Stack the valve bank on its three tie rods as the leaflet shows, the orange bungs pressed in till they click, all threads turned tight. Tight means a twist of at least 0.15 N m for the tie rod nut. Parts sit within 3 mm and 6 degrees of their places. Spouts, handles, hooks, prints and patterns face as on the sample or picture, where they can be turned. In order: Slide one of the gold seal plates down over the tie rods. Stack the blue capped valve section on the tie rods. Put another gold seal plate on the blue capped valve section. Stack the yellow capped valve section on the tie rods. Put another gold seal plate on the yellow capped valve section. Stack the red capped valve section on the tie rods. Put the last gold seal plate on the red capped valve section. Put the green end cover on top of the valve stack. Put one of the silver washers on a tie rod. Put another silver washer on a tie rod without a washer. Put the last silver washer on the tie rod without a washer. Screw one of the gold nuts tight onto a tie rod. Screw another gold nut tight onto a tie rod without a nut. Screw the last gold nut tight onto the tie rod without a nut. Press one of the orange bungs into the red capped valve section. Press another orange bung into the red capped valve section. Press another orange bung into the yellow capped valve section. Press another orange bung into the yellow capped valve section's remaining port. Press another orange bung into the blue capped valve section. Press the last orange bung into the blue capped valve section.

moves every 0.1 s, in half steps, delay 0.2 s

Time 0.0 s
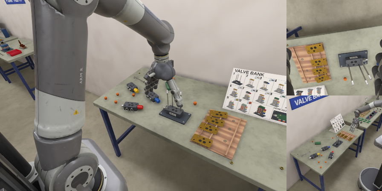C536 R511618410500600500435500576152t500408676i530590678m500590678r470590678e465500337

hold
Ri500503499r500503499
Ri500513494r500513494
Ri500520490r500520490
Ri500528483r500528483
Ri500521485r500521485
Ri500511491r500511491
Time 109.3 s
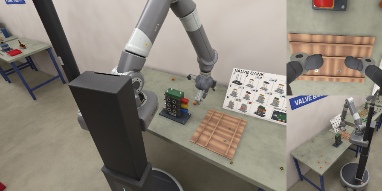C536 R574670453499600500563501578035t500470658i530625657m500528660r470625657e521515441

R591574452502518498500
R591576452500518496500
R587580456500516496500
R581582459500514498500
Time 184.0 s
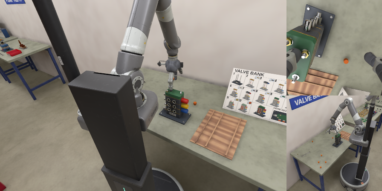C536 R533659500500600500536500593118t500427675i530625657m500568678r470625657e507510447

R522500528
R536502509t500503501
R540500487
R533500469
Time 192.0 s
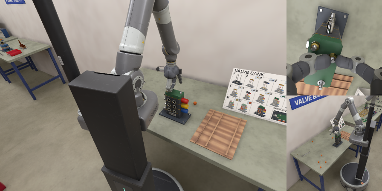C536 R529663486500600500545500589006t500483659i530599674m500512661r470600674e503508445

Rt500503498i500501500m500494497r500501499
Rt500499500i500502499m500501500r500502499
Rt500497500m500503500
Rt500496500m500504500
Rt500494500i500504498m500507500r500503498
Rt500498499i500514491r500514492
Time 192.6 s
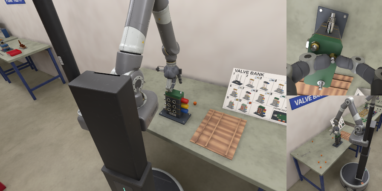C536 R529663486500600500545500589008t500482659i530599675m500513661r470600674e503508445

Ri500516490m500503499r500516490
Rt500501499i500516489r500513491
Ri500512491r500506495
Rt500501500i500509493r500506495
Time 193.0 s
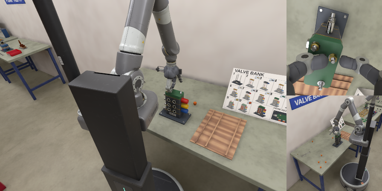C536 R529663486500600500545500589018t500478658i530610668m500519661r470612667e503508445

Ri500506495
hold
Rr500505496
Ri500501499r500505496
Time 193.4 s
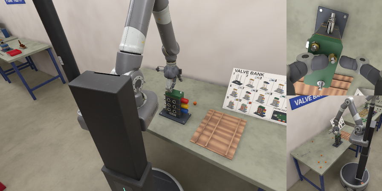C536 R529663486500600500545500590017t500479658i530623658m500519660r470616665e503508445

R500500498500490500500r500505496
R500500498500462500500r500505495
R498500500500438500500r500504496
R498500500500428500500r500504496
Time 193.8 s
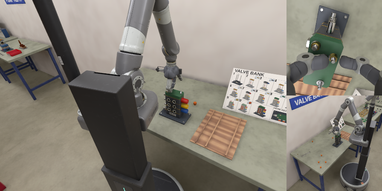C536 R529663486500600500538500592017t500479658i530624657m500519660r470621661e503508445

R498500500500428500500r500503497
R500500500500428500500
R500500500500438500500
R500500500500466500500r500503497
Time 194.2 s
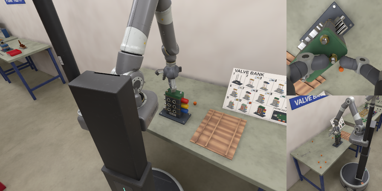C536 R529663486500600500484500599017t500479658i530625657m500519660r470620662e507508442

Rr500503497
R500498500500500500500r500503497
Rr500503497
R500500500
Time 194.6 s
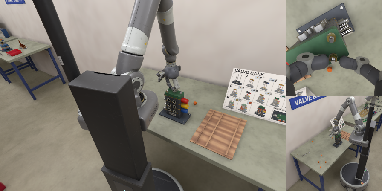C536 R529663486500600500462500593017t500479658i530625657m500519660r470617663e509508440

Rt500505500m500495500r500509493
hold
Rt500505500m500495500
Rt500504500m500495500
R500500500t500499500m500495500
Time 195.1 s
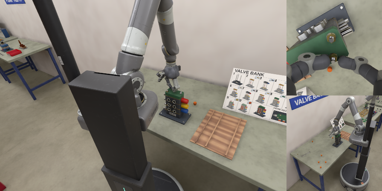C536 R529663486500600500462500593010t500482658i530625657m500516660r470620661e509508440

Rm500495500
Rt500504497i500498502m500493496r500500499
Rt500512493i500493506m500484489r500497502
R502502498500504500500t500518489i500493506m500476482r500494505
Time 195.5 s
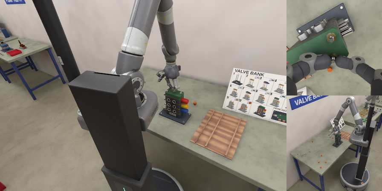C536 R529663486500600500462500593006t500482659i530625657m500512661r470623658e509508440

R500500498500520500500t500518488i500492506m500474480r500493505
R500500500500530500500t500519488i500492506m500472480r500494504
R500502500500520500500i500492506r500496503
Ri500492505
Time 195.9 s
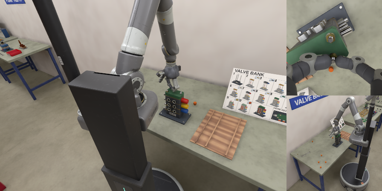C536 R529663486500600500469500595006t500483658i530618663m500512661r470614666e509508441

Ri500492505r500502499
Ri500492505m500472479
R502502500500508500500i500492505r500499500
R502502500500530500500i500492504
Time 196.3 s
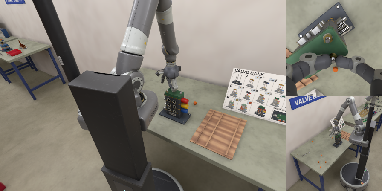C536 R529663486500600500476500597006t500483659i530607670m500512661r470609670e508508441

R502502500500542500500i500495502r500498501
R500502500500528500500i500496501r500495503
Ri500496501r500494503
hold
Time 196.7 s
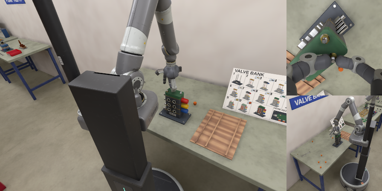C536 R529663486501600500494500600007t500483659i530598675m500513661r470607670e507508442

Rr500496502
Rt500513492m500480487
Rt500503498i500501500m500495497r500501500
Rt500499500m500501500r500502499
Rt500497500m500502500
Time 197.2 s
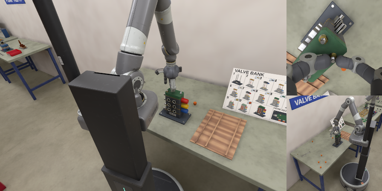C536 R529663486501600500497500600007t500483659i530594676m500512661r470600674e506508442

Rt500496500m500504500
Rt500494500i500504498m500507500r500503498
Rt500498500i500515492m500505500r500513492
Rt500500499i500517491m500503499r500516490
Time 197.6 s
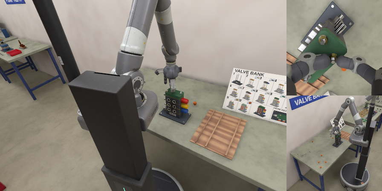C536 R529663486500600500498500600011t500480659i530595676m500514661r470602673e506508442

Ri500516490m500500499r500515490
Ri500515489r500509493
R502498500i500512491r500506495
R502490500i500508493r500505495
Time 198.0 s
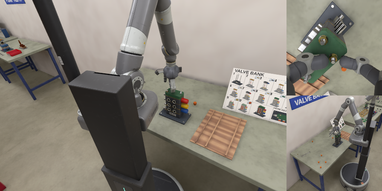C536 R529663486500600500498500600017t500478658i530612667m500519660r470617664e506508443

R500482500
R498472498i500501499r500503497
R500470498i500503497r500503497
R500482500i500503497r500503497
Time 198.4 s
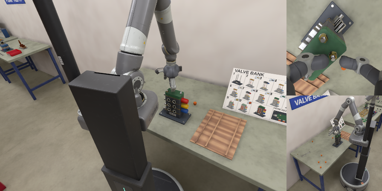C536 R529661486500600500498500600017t500479658i530621660m500519660r470621660e506507441

Ri500505496r500503497
Rr500503497
Ri500505496r500503497
Ri500503497m500501500
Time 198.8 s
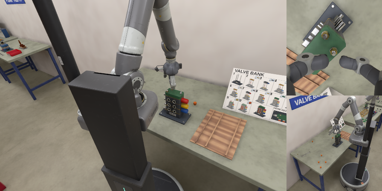C536 R529657486501600500498500600017t500479658i530620661m500519660r470619662e503505438

R498496498500498502500r500506494
R494492496500492502500
R482494490500476500500
R472498484500460500500
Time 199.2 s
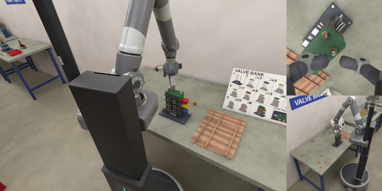C536 R529657486500600500497500600017t500479658i530624657m500519660r470618663e504505438

R466504483500450500500
R470508483500452500500
R480510488500468500500
R490512494500486500500
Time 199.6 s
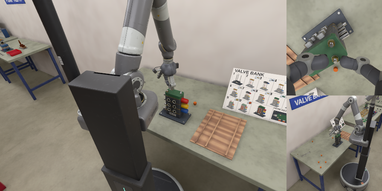C536 R524656483500600500470500595018t500479658i530625657m500520660r470619662e502503435

R496520498
R498526500
R500522502
R500514500500500500500
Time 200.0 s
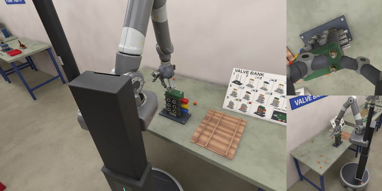C536 R520659481500600500456500590018t500479658i530625656m500520660r470619662e503504436

hold
hold
R502500500500492500500t500502500m500498500
R502502500500486500500t500505500m500495500
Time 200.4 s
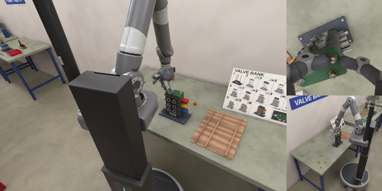C536 R520663481500600500456500590018t500479658i530625656m500520660r470619662e505506439

hold
R500500500500498500500t500504500m500495500
Rt500501500m500495500
Rt500499500m500495500
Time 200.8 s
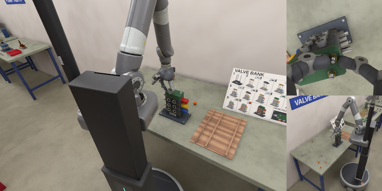C536 R521663481500600500450500587011t500482658i530625656m500516660r470619662e505506439

R500500500m500495500
R500500500500502500500t500503498i500499501m500496497
R500500498500518500500t500510494i500494505m500486491r500503498
R502500498500530500500t500516490i500493506m500477483r500499501
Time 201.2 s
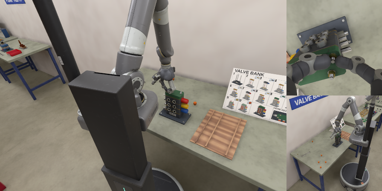C536 R521663481500600500450500587006t500482658i530625656m500511661r470619662e505506439

R500500500500522500500t500518489i500492506m500473481r500495504
Rt500519488i500492506m500472480r500492506
Ri500492506r500492506
Ri500492505r500494504
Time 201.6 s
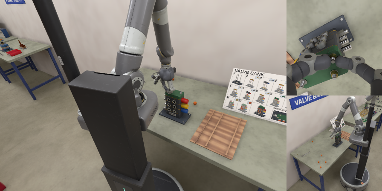C536 R521663481500600500463500593006t500482658i530618662m500512660r470618663e504506439

R500500500500506500500i500492505r500494504
R500500500500526500500i500492505r500495503
R502500500500542500500i500492505r500495503
R500500500500530500500t500518488i500492505r500496503
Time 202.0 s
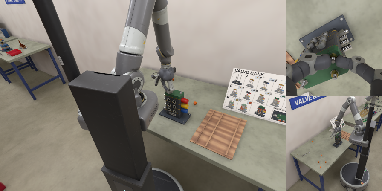C536 R521663481500600500465500594006t500483658i530608669m500512661r470609669e504506439

Ri500492504r500496502
hold
R500502500500502500500m500471479r500501499
Ri500498501r500498501
